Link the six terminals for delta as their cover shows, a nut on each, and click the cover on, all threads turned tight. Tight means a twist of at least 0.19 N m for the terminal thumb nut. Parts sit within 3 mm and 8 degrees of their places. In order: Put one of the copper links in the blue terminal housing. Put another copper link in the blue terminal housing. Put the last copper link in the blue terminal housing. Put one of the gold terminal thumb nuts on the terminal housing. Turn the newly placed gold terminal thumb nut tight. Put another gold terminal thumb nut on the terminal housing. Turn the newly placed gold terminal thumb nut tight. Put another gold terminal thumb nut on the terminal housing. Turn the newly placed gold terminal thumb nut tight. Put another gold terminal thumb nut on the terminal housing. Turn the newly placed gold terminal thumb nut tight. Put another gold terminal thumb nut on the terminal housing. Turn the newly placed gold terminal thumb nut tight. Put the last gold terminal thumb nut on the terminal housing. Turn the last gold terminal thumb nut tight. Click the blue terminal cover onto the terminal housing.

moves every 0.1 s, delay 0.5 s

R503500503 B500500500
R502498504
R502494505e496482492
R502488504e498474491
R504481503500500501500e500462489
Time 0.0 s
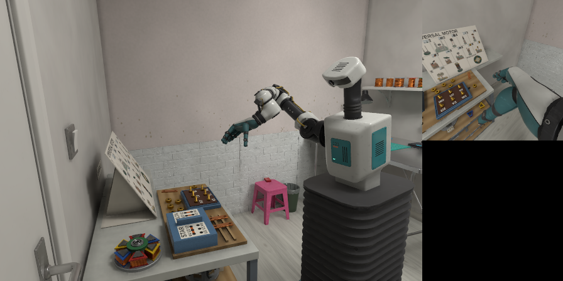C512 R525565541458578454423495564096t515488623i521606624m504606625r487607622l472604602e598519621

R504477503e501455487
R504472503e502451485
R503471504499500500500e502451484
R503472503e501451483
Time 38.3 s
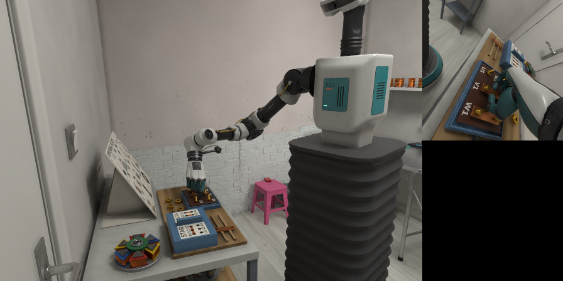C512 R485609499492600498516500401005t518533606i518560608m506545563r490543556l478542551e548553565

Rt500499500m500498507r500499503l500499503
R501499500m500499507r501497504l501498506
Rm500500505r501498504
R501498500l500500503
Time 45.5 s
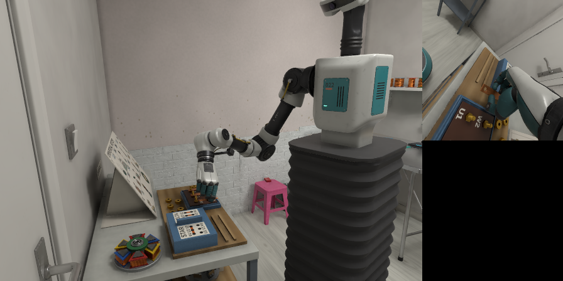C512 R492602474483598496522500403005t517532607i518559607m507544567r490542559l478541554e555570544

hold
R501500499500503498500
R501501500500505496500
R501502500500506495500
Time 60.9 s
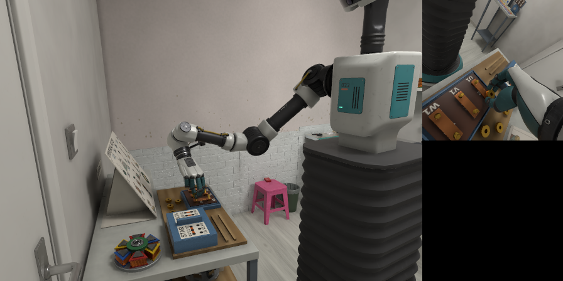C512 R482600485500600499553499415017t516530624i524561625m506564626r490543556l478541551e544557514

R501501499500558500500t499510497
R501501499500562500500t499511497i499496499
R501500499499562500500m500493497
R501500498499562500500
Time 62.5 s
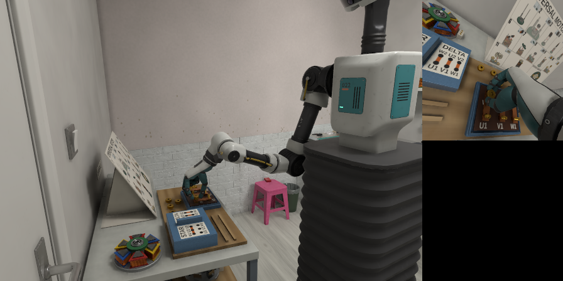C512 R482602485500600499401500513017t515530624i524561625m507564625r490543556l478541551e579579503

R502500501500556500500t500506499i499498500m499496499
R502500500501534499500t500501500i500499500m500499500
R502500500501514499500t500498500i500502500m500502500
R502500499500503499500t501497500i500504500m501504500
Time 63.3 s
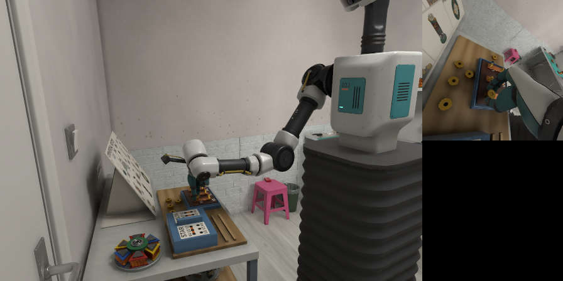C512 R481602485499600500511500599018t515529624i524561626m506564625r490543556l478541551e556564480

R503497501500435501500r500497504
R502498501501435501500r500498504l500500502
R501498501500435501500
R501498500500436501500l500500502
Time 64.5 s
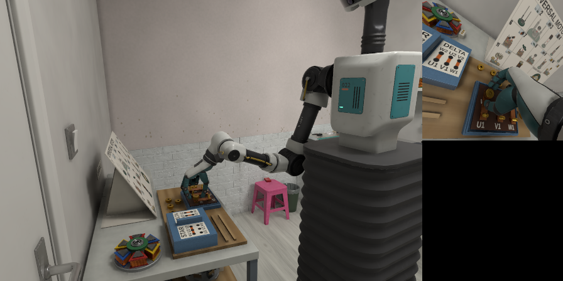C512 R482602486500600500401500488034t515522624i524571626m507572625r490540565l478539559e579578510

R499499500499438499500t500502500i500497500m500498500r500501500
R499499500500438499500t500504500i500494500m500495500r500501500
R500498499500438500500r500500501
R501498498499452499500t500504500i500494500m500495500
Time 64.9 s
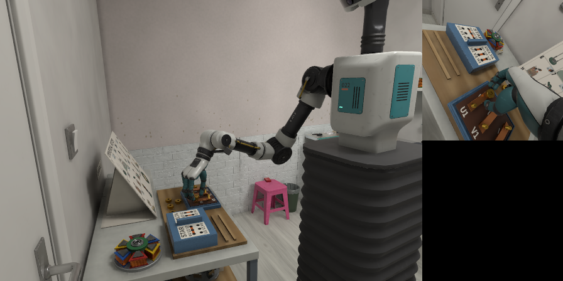C512 R483602485499600501437501422034t515522624i524571626m507572625r490540566l478539559e569571529

R502497499499474499500t500504500i500499500m500495500
Rt500499500i500498500m500498500
Rt500504499i499497499r500500499
R502498500501500500500t500508498i499494498m499498498r500500497l501501498
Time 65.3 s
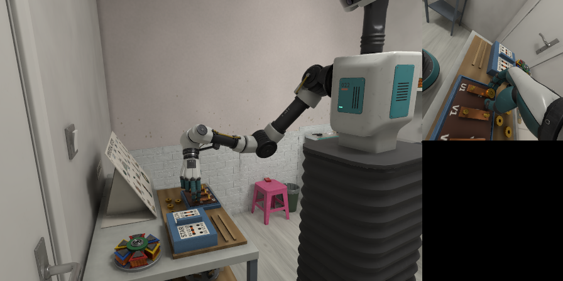C512 R482602486499600500513501401028t515525624i524568626m507569625r490541566l478539559e553563524

Rt501511497i499493498m499496498
R501498499m500495497r500500497l501501497
R501498499500505500500t501506499i499495499m500496499r500500497
R501498500500525500500r500500497l500500498
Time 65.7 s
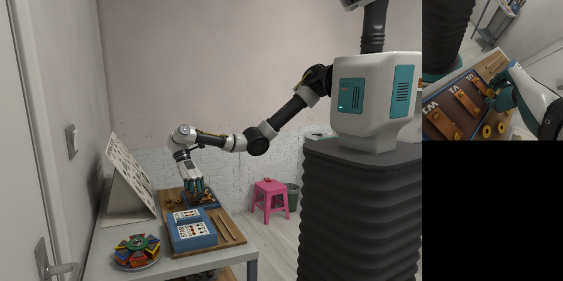C512 R482602485500600499553499415021t516528625i524565626m507563626r490540567l478539559e544557514

R502498500500546500500r500500497l500500498
R502498501500558500500t500507498r500500497l500500498
R502498500500561500500t500509497i499494498m500496498l500501498
R502499500500562501500t501510497i499493498m500495498r500501497l500501498
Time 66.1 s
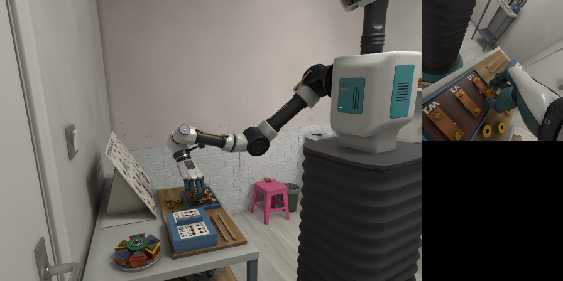C512 R482602485500600500553500415018t515530624i524563625m506563625r490540564l479540557e544557514

R502499499499562501500m500494498l500501498
R502498499499561501500t502509498
R501498499500560500500r499501499l500501499
R501498499500560500500
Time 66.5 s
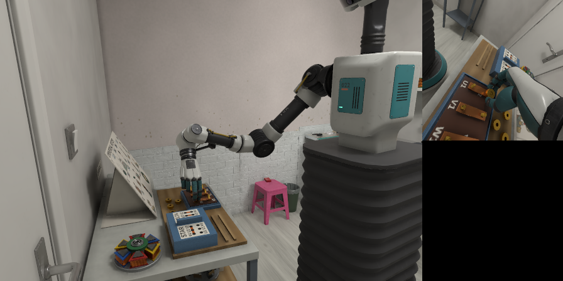C512 R482602485500600500508500400018t515530624i524563626m506563625r490540560l479540554e554563525

R501499499501559500500
R501499499501560500500r500501499
R501498499501562500500
R501498499501564500500
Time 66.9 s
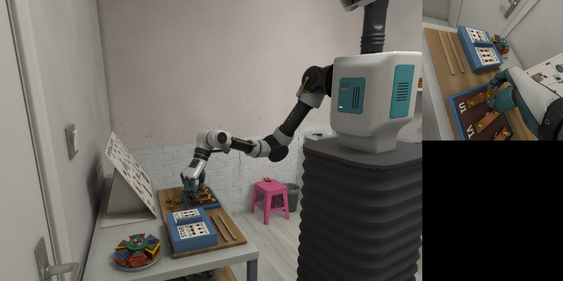C512 R482602485500600499434500425018t514531624i524563626m506564625r490541557l478541552e570571530

R501499498501565500500
R501499498501566499500
R501498498501565499500
R501498498501565499500
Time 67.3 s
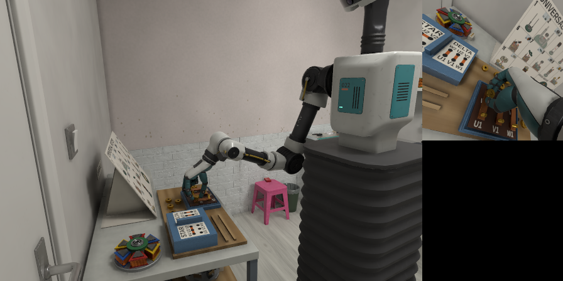C512 R482602485500600499400500494018t515530624i524563626m506563625r490542557l478542551e579579509

R500498499501564499500
R501498499501554499500t501505499i499496499m500497499
R501498499501532499500t500501500i500499500m500499500
R501498499500512499500t501498500i500502500m500502500
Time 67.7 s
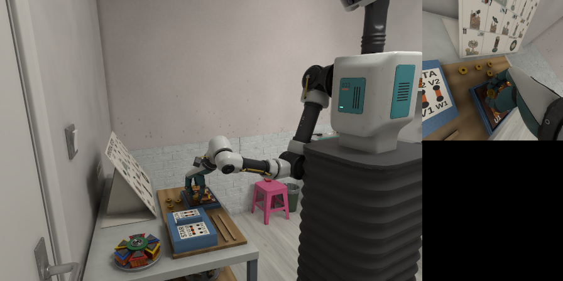C512 R482602485499600498429501571018t515530624i524562626m506563625r490542556l478542551e575576489

Rt501496500i500504500m500504500
R502498499500490500500t501493500i500509500m500507500r500499502l500499501
R502497499500468500500i500509500m500507500r500499504l500498503
R503497499500447500500i500505500m500504500l501498506
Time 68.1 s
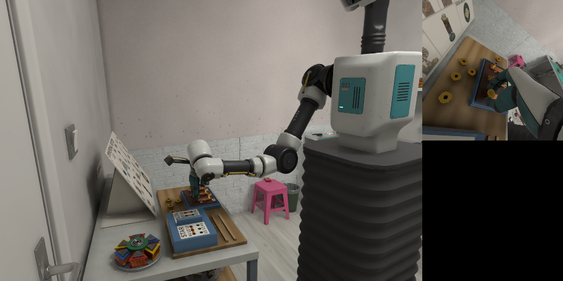C512 R482602485499600499502501600018t514530624i524562626m506563625r490542556l478542551e559565480

R503496500500437500500t500499500r500499506l500499504
R503497501501436501500
R502498501501436501500r500499505l500500502
R501499501501436501500i500499500r500500502
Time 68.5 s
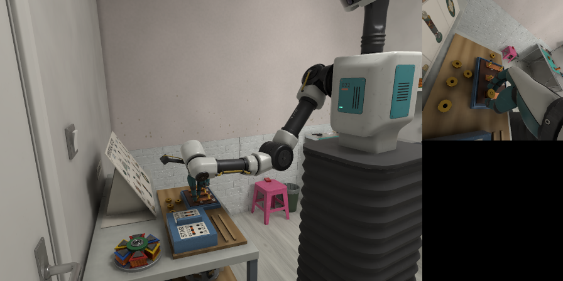C512 R482602485500600500510500600027t515526624i524567626m506568625r490542556l478542551e557564480

R500498500500435501500r500500502
R501498500500437501500l501500501
R501498499500438500500
R501499499500441500500
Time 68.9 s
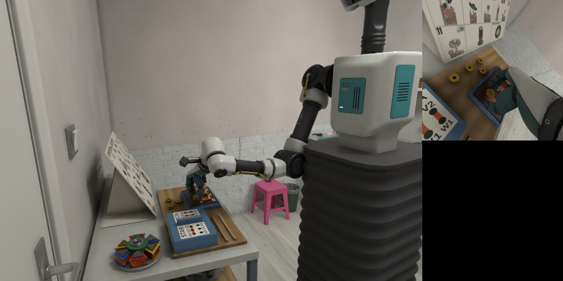C512 R482601485500600499439501579035t515522624i524572626m506572625r490540563l478540556e572574486

R500499499499441500500l500499501
R501499500499441499500
R500498500500440499500
R500498500500439499500t500503500i500498500m500497500
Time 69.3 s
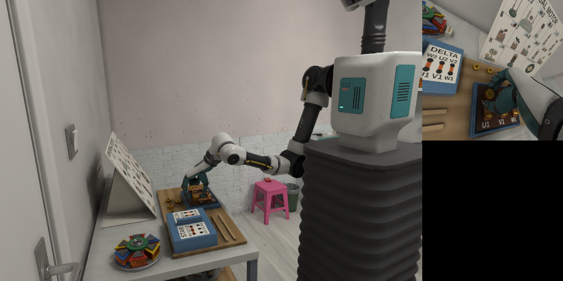C512 R482601485500600500400500507034t515522624i524571626m506572625r490540566l478540558e580579505

R499499500499439499500t500504499i499497499m500497499r500500499
R500499500499439499500t500503500i500495500m500496500r499500500
R500499500499439499500t500509500i500495500m500495500r499500500
R500499499500439500500i500496500r500500501
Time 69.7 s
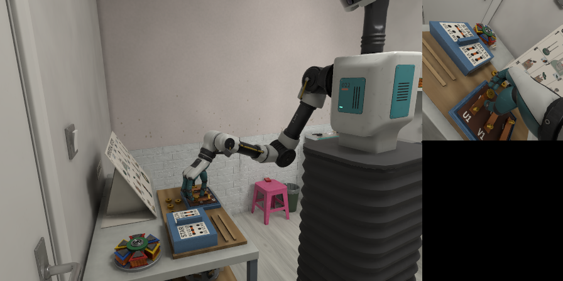C512 R482602485499600500425500434034t515522624i524571626m506572625r490540566l479539559e573573527

R501498498500454500500t500503500i500494500m500495500r501500500
R502497498500476499500t500499500i500499500m500499500
Rt500504499i499498499m500499499r500500499
Rt500510497i499497498m500498498r500500497l501501498
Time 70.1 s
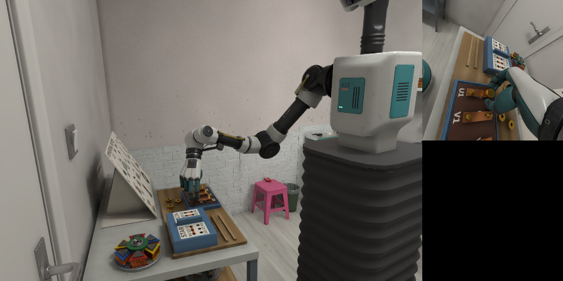C512 R482602486499600501495500400028t515525624i524568625m506569625r490540566l478539559e557564528

Rt500508498i499497499m500498499
R501498500500507500500t501507498r500500497l501500497
R501498500500527500500m500497499r500500497l500500498
R502498500501547500500t501507498i500496499r500500497l500500498
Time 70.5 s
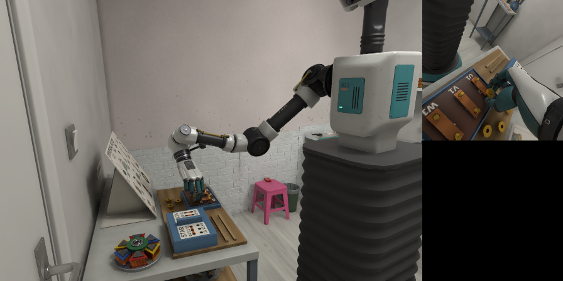C512 R482602485499600499553500415020t515529625i524564626m506564625r490540566l478539559e544558514

R503498500500559500500t501508498r500500497l500500498
R503498500499561500500t501509498i499495499m500496499r500500497l501501498
R502498499499562500500t501510498i499495499m500495499l500501498
R502498499500561500500t502510497r500501498l500501498
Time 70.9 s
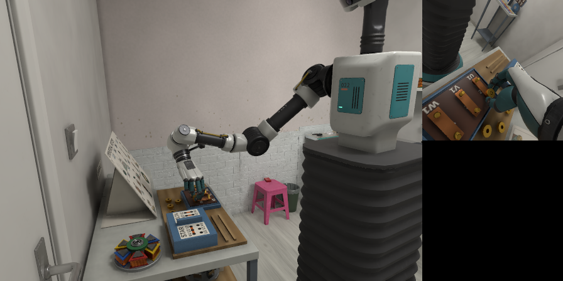C512 R482602485500600499552499414019t515531624i523565625m506564625r490540563l479540557e544558514

R502499498500561501500r500501498l500500498
R501499498500560501500
R501499499500559501500m499495498r499501499l500501498
R501498499501559500500
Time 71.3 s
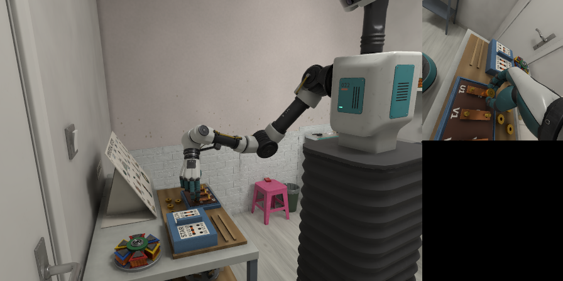C512 R482602486500600500485500401018t514531624i524564625m506564625r490540560l479540554e559565529

R501498499501561499500
R500499499501562499500m500495498r500501499
R500499499501564499500
R501498498502565499500
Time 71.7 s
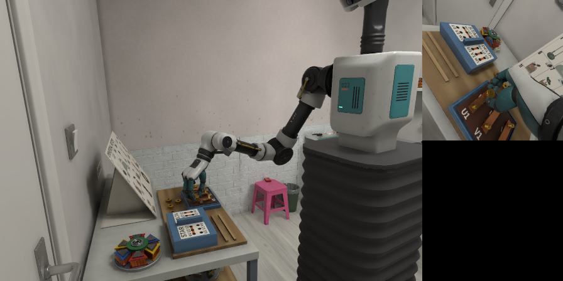C512 R482602485500600499419499442018t514531624i524564625m506564625r491541557l479541552e574574526

R501498498502565499500
R500498498501565499500
R500498499501564499500
R500498499501565499500
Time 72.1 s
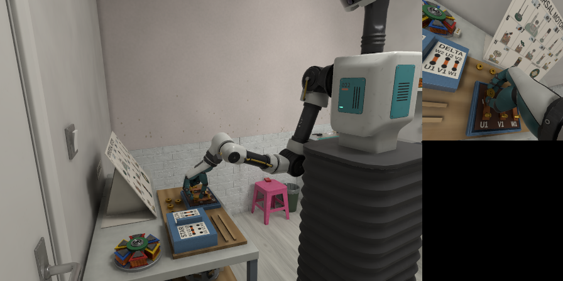C512 R483602485500600498401500517018t515531624i524564625m506563625r490542557l478542551e580579503

R501498499501553499500t501505499i500498499m500498499
R501498500501529499500t501500500i500501500m500499500
R501498500500510499500t501498500i500502500m500502500
Rt501496500i500505500m500504500
